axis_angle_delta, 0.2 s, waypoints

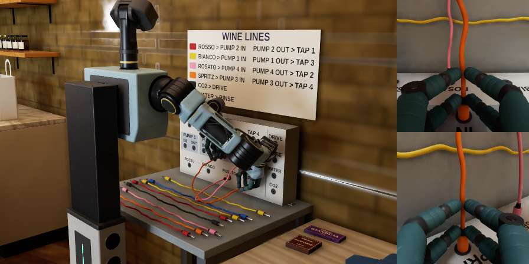R 484 -157 57, 5 53 -85, 2 85 53, 1, tips 19 -9 132, 19 9 132, -19 9 131, -19 -10 132. L 485 5 148, 4 0 -100, 2 100 0, 1, tips 19 9 131, 19 -9 131, -19 -9 131, -19 11 131. Base. Camera -872 -1325 663, 67 71 -21, 73 -68 1

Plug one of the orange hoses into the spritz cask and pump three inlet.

right position: -0.4 -0.3 0.5; rotation: 0.37 0.46 0.81 0.2; gripper: 1.4; thumb: 0.0 -0.7 -0.1; index: 0.0 0.8 -0.1; middle: 0.0 0.7 0.0; ring: 0.0 -0.6 -0.1
left position: -0.4 0.0 0.5; rotation: -0.80 -0.58 -0.11 0.1; gripper: 1.4; thumb: 0.0 0.8 -0.1; index: 0.0 -0.7 -0.1; middle: 0.0 -0.8 0.0; ring: 0.0 0.6 0.0
base: 0.1 0.0 0.0
